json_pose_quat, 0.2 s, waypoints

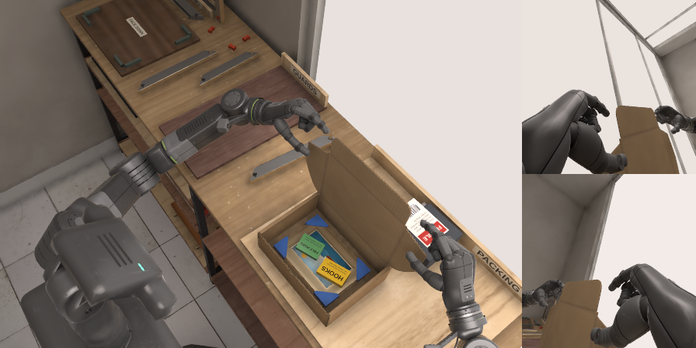R 554 -157 287, 16 94 -29, 38 21 90, 44, tips 15 7 125, 15 87 125, 6 44 74, -10 40 66, -22 39 59. L 557 154 287, 15 -95 -29, -38 21 -90, 44, tips 15 -7 124, 15 -87 126, 6 -43 74, -10 -40 66, -21 -39 59. Base. Camera 54 -307 1158, 34 44 -83, 79 -61 0
{"right": {"position": [0.554, -0.157, 0.287], "rotation": [0.052, -0.204, -0.776, -0.594], "gripper": 0.044, "thumb": [0.015, 0.007, 0.125], "index": [0.015, 0.087, 0.125], "middle": [0.006, 0.044, 0.074], "ring": [-0.010, 0.040, 0.066], "little": [-0.022, 0.039, 0.059]}, "left": {"position": [0.557, 0.154, 0.287], "rotation": [0.056, 0.201, -0.777, 0.594], "gripper": 0.044, "thumb": [0.015, -0.007, 0.124], "index": [0.015, -0.087, 0.126], "middle": [0.006, -0.043, 0.074], "ring": [-0.010, -0.040, 0.066], "little": [-0.021, -0.039, 0.059]}, "base": [0.000, 0.000, 0.000]}

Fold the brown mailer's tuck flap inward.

{"right": {"position": [0.560, -0.154, 0.292], "rotation": [0.068, -0.199, -0.758, -0.617], "ring": [-0.010, 0.040, 0.065], "little": [-0.021, 0.040, 0.059]}, "left": {"position": [0.562, 0.150, 0.293], "rotation": [0.072, 0.192, -0.760, 0.616], "thumb": [0.015, -0.006, 0.124], "middle": [0.006, -0.044, 0.075], "ring": [-0.010, -0.040, 0.067]}}
